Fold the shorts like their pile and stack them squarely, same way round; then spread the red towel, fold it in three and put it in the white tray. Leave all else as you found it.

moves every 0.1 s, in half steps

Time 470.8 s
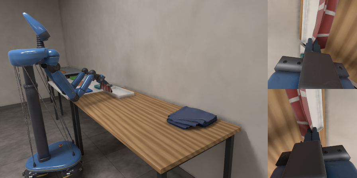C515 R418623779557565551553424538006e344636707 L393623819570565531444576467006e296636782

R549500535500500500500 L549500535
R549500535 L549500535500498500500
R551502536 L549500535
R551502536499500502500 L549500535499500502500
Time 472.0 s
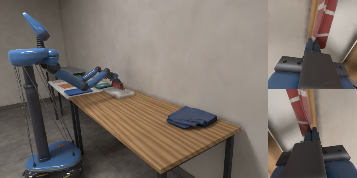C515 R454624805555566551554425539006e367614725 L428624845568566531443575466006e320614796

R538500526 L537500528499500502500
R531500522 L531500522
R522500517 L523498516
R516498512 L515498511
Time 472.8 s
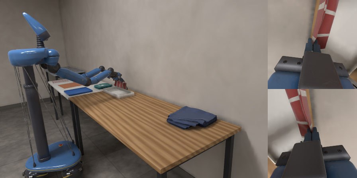C515 R463624811555567551554426539006e372604729 L437624851568567531443574466006e326604800

hold
hold
hold
hold
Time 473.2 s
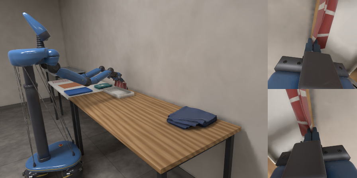C515 R463624811555567551554426539006e372604729 L437624851568567531443574466006e326604800

hold
hold
L498500499
hold
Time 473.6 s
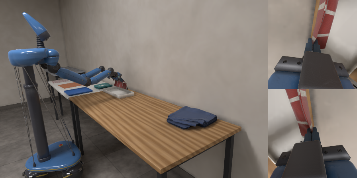C515 R463624811555567551554426539006e372604729 L437624851568567531443574466006e326604800

hold
hold
hold
hold
hold
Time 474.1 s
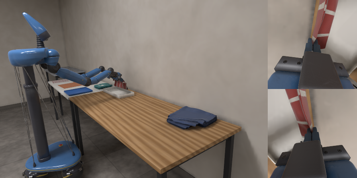C515 R463624811555567551554426539006e372604729 L437624851568567531443574466006e326604800

R502500501 L502500501
R505502503 L503502502
R507504504 L506504506501500498500
R508506507501500498500 L508504507
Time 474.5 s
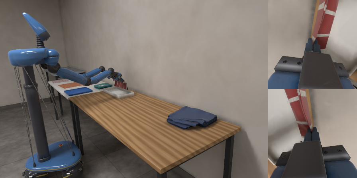C515 R464625812555567551554426539006e373602730 L437625851568566531443575466006e326603800

R509506508 L509508505
R510508506501500498500 L510510506501500498500
R510512506 L511510509
R512516507501500498500 L511512509501500498500
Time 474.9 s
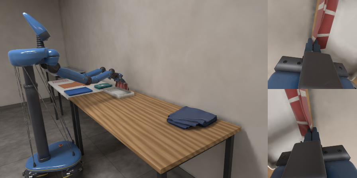C515 R466628813556566551553425539006e374600731 L440627853569566531444575466006e328601801

R513516510 L512516507501500498500
R511516509501500498500 L512520507501500498500
R510518506 L511518509501500498500
R510520506501500498500 L508520507501500498500
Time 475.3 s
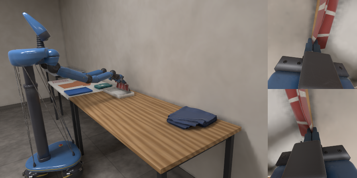C515 R468631815556565551552424538006e376596732 L442631854570565531444576467006e329597802

R509524505 L507522504
R505526503 L507526504
R503524502 L505524503
R502522501 L501522503
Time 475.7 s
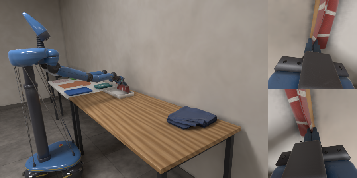C515 R470637816557564552552424538006e377592733 L444637856570564532445576467006e331594803

R497518498499500502500 L495520497499500502500
R490520494498500503500 L490520494498500503500
R483520490497500505500 L485518489497500505500
R480518486497500505500 L480516486497500505500
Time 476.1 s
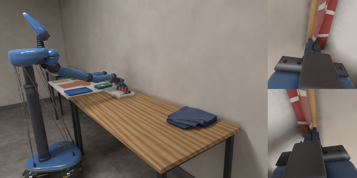C515 R468642815555566551554425539006e377594733 L442642855568566531443575466006e330596803

R478516485497500505500 L477518484498500503500
R478516485498500503500 L478518485498500503500
R477516487498500503500 L480516486497500505500
R479518488498500503500 L479516488
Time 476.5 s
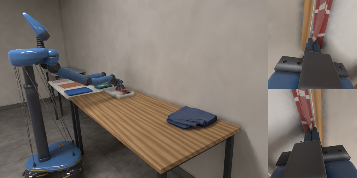C515 R464646812553569549556428540006e373603730 L438646851566569529440572464006e326603800

R482516487498500503500 L481518489498500503500
R482518487497500505500 L482518487497500505500
R482516487 L482516487
R482516487496500502500 L482516487496500502500
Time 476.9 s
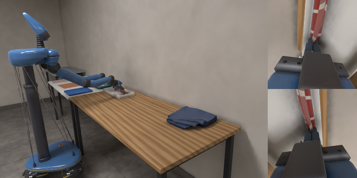C515 R460649810551571548558430541006e370608727 L434649849564571528439570463006e323609799

R481516489496500502500 L482516487496500502500
R481516489498500503500 L481516489498500503500
R482516487497500505500 L480516486497500505500
R482514487497500505500 L482514487497500505500
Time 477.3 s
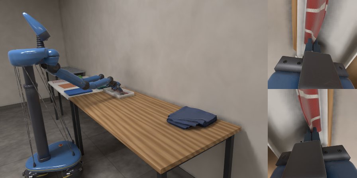C515 R456653807549573547560432543006e368612726 L430653846562573527437567462006e320613797

R482514487498500503500 L482516487498500503500
R480516486498500503500 L482514487498500503500
R481512489497500505500 L481512489498500503500
R483510490 L483510490498500503500
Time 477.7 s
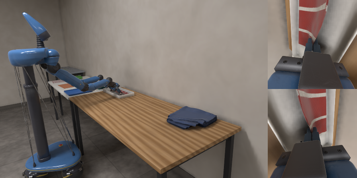C515 R452657804547576545562435544006e365616724 L426657844560576525435565460006e317617796

R485510489498500503500 L485510489498500503500
R487510490 L487508490498500503500
R489506491499500502500 L488506493
R490504494499500502500 L490506494499500502500
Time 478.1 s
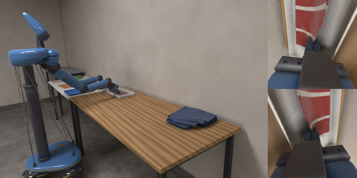C515 R449659802545578544564437545006e363619722 L422659841558578524433563460006e315619794

R493502496499500502500 L491504495
R495504497 L495502497499500502500
R497502498499500502500
hold
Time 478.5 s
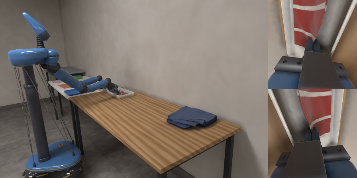C515 R447660801544578544564438545006e363619722 L421660841557578524433562459006e315620794

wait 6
R500500500500500500513 L500498500500500500513
R500498500
L500498500
R502498501 L502498501
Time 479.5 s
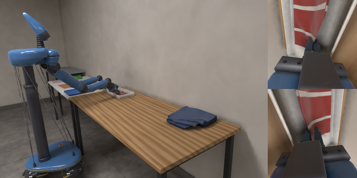C515 R447660801544578544564439546019e363619722 L421660841557579524433561459006e315620794

R502498501
R502498501 L502498501
R502498501
R500496500 L500496500
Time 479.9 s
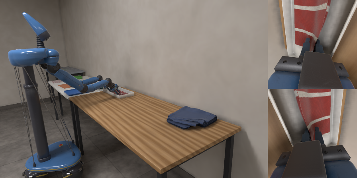C515 R448660802544579544564439546019e363619722 L422659841557578524433562459019e315619794

R500494500 L498494499
R498492499 L498492499
R496490495 L495492497
R494490494 L493490496
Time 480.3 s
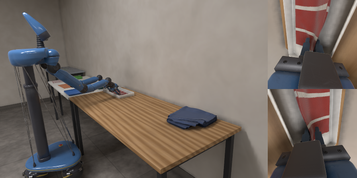C515 R447658801544579544564439546019e363619722 L421658841557578524433562459019e315620794

R492488493 L490488497
R490488490 L489486496
R490486490 L487486495
R490484490 L486486492
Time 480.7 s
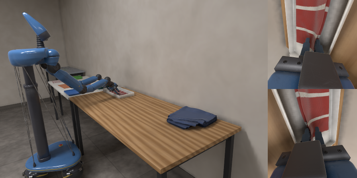C515 R446656800544578544564439546019e361621720 L419656840557578524433562459019e313622794

R489484491 L485486494
R488486489 L485484494
R486484488 L483484493
R485484487 L482484492
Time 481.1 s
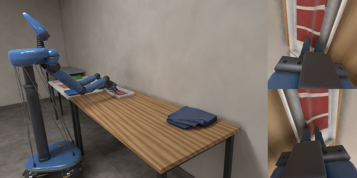C515 R443652797544578544564438546019e360623718 L416652838557578524433562459019e311624792

R485482487 L482480492
R486478488 L482478492
R486476488 L483476493
R486474488 L483472493
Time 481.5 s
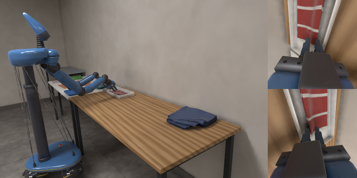C515 R440648794544578544564438545019e358626717 L412648837557578524433562459019e309626791

R489470487 L482470495
R491470488 L484472496
R490474490 L489474496
R492478493 L491480495
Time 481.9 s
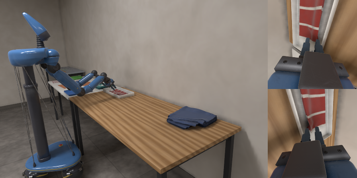C515 R437641791544578544564439546019e357626716 L408641835557578524433562459019e308627791

R496488495 L495488497
R498496499
hold
hold
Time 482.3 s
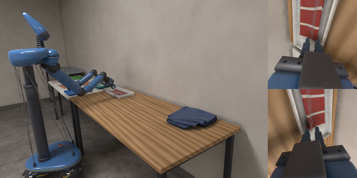C515 R437640791544579544564439546019e357626716 L408640835557579524433561459019e308627791

R502500501500504500536 L496498500501500498540
R501500503501508503500 L492496498501500498540
R501498505504510505500 L489496496501500498540
R503498506506514506500 L485494494501500498540
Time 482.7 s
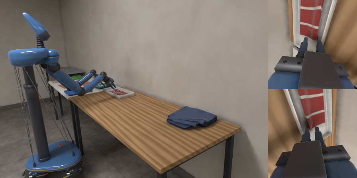C515 R437640792545579542569439540020e357626717 L406639834558578524433563460038e306628791

R505500507505518507500 L482494492502500497540
R505500507506522510500 L480492491502500497540
R504502509505524512500 L475492491502500497535
R506500510506526513500 L474492490503500495500
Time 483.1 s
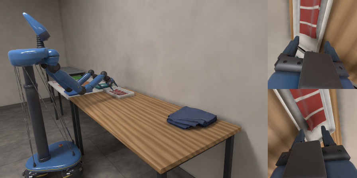C515 R439640794545581538579444525055e359623720 L401637832560575526435565461089e302631789

R506500510509528512500 L474490490503500495500
R507502508507528511500 L472490489503500495500
R508502509506528513500 L472490489503500495500
R507502508508528514500 L472490489503500495500
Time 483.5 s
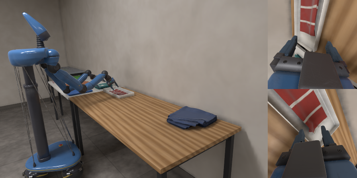C515 R440641796545583533588452503055e361620723 L394635830564572527438569462094e296635786

R507502508509528512500 L472490489503500495500
R507504508506528513500 L472490489503500495500
R507500508506528513500 L472490489502500497500
R506502506509528512500 L472490489504500498500
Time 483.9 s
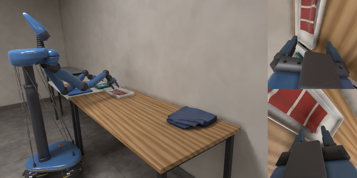C515 R442641798543586528590461481055e363615726 L388633827566569529441572464094e291638784

R506504506509528512500 L474490490505500496500
R506504506506528513500 L473492487503500495500
R508502507506528513500 L472490489503500495500
R508504507508528514500 L472490489503500495500
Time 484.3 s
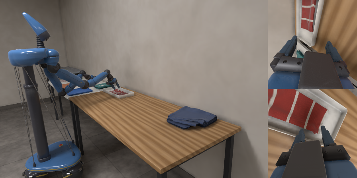C515 R443642799540588525588471462055e365611729 L383631825568566531443575466094e285641781

R508504507509528512500 L472490489503500495500
R506506506507528511500 L474490490503500495500
R506510506506528513500 L472490489503500495500
R507512504508528514500 L472490489503500495500
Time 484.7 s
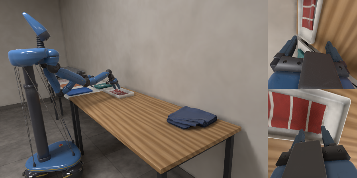C515 R445644801536591521578484439055e368605732 L376629822571562533447578468094e279643778

R508516502509528512500 L472490489503500495500
R511518502507528511500 L474490490502500497500
R509520501507526511500 L475490491504500498500
R509518501507522511500 L478492490504500498500
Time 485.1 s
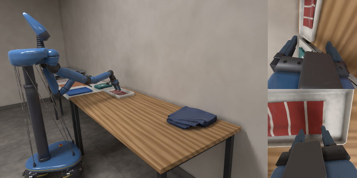C515 R447649801532593520564494424055e371600733 L370627820573559534449580470094e273644775

R507516500504518509500 L482494492502500497500
R505510499503516506500 L485494494502500497500
R504508500504512505500 L489496496
R504508500502508504500 L490498497
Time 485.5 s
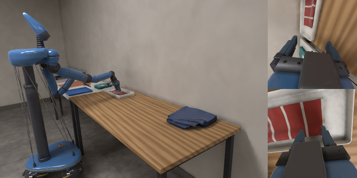C515 R449651801529594519556499417055e374596734 L367626818574558535450582471094e269645774

R501516498
R500522500
R498526499
R498524499
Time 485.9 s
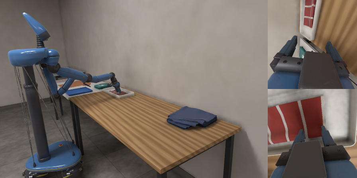C515 R449657801529594519555500416055e374594735 L367626818574558535450582471094e269645774

R495522497
R493518496
R493516496
R493514496
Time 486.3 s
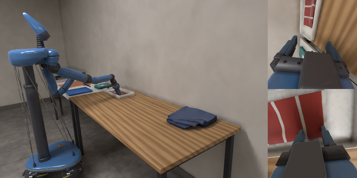C515 R447661800529594519555500417055e373597734 L367626818574558535450582471094e269645774

R495510497
R497508498
R498506499
hold
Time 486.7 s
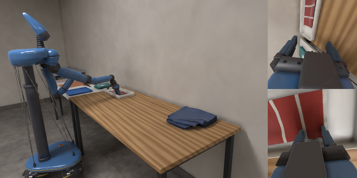C515 R447662800529594519555500417055e373598734 L367626818574558535450582471094e269645774

R498506499
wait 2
R498504499
R498502499
R499496497
R499488497
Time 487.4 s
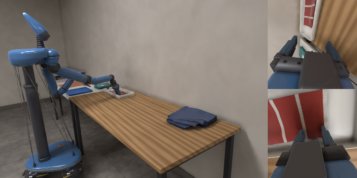C515 R447661800529594519555500417055e373599733 L367626818574558535450582471094e269645774

R498482499
R498474499
R497466498
R493460496
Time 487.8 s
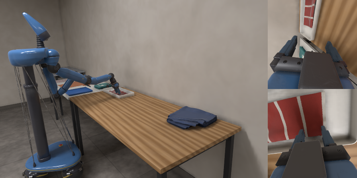C515 R446656799529594519555500417055e372600733 L367626818574558535450582471094e269645774

R491458495
R489456491
R485456489
R484460491
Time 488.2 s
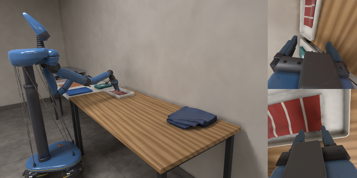C515 R444646798529594519555500417055e370604731 L367626818574558535450582471094e269645774

R486466492
R491480495
hold
hold
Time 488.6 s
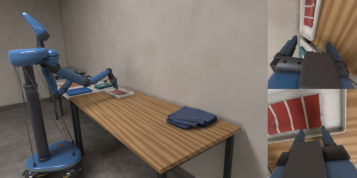C515 R442642797529594519555500417055e369605731 L367626818574558535450582471094e269645774

hold
R493494492504500498539
R483490481506500494500
R473486471507500488500 L498498499501500498500
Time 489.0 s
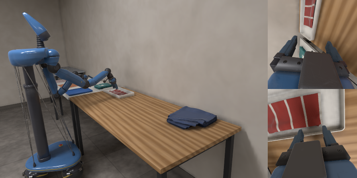C515 R439640794532592521555500417069e367610729 L367626818574558535450582471094e269645774

R465480464509500484500
R458478457512500484500
R457476455512500484500
R457474455510500483500
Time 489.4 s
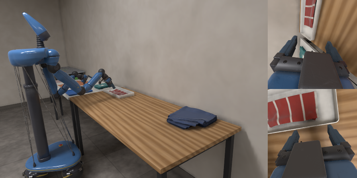C515 R431636785542586528555501417094e357624720 L366626818574557535451582471094e268645773

R457474455511500481500
R455476454511500481500
R455476454513500482500
R456474456513500482500
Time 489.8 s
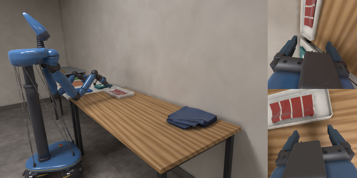C515 R420629774555575537555501417094e346635709 L367626818574557535451582471094e268645773

R457474455511500481500
R459476456510500483500
R463478460511500485500
R471482470509500489500
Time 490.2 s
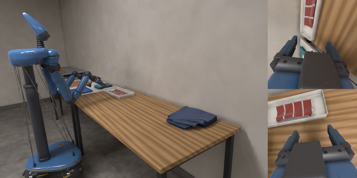C515 R411624764564564543555501417094e335642699 L366625818574557535451582471094e268645773

R480488479505502491500
R490494490
hold
hold
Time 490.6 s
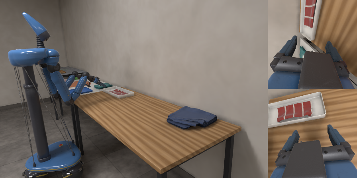C515 R409623762566562543555500416094e332643695 L366626818574557535451582471094e268645773

hold
hold
hold
hold
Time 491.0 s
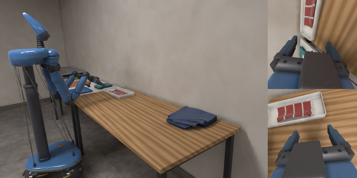C515 R409623762566562543555500416094e332643696 L366626818574557535451582471094e268645773

hold
hold
hold
hold
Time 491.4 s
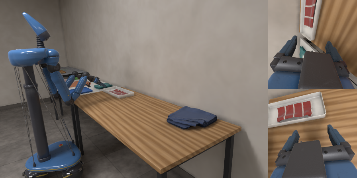C515 R409623762566562543555500416094e332643696 L367626818574557535451582471094e268645773

done
